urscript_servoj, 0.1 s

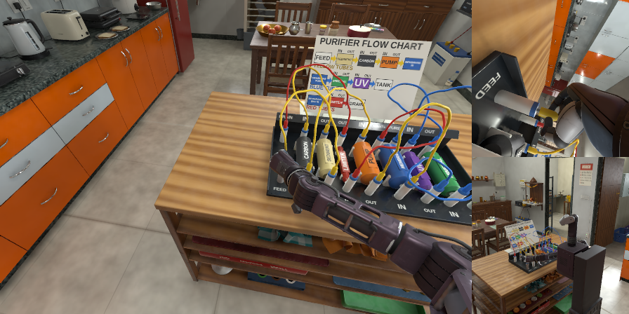R joints 52 33 -77 93 -11 -37 8, 626 -56 104, 86 -27 -44, 34 94 9, 3, tips 13 27 90, 15 48 91, 5 37 53, -9 35 47, -18 35 43. Torso joints 744. Base. Head 10 46. Camera 130 13 607, 69 12 -72, 18 -98 0
servoj([0.9124, 0.5792, -1.3409, 1.6219, -0.1990, -0.6452, 0.1464])
rq_move(247)
set_thumb([0.013, 0.027, 0.090])
set_index([0.015, 0.048, 0.091])
set_middle([0.005, 0.037, 0.053])
set_ring([-0.009, 0.035, 0.047])
set_little([-0.018, 0.035, 0.043])
set_torso([0.744])
set_base([0.000, 0.000, 0.0000])
set_head([0.1786, 0.7977])

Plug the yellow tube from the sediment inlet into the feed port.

servoj([0.8950, 0.5751, -1.3359, 1.6004, -0.2174, -0.6272, 0.1559])
rq_move(255)
set_thumb([0.017, 0.047, 0.078])
set_index([0.019, 0.029, 0.078])
set_ring([-0.009, 0.036, 0.046])
set_base([0.000, 0.000, 0.0002])
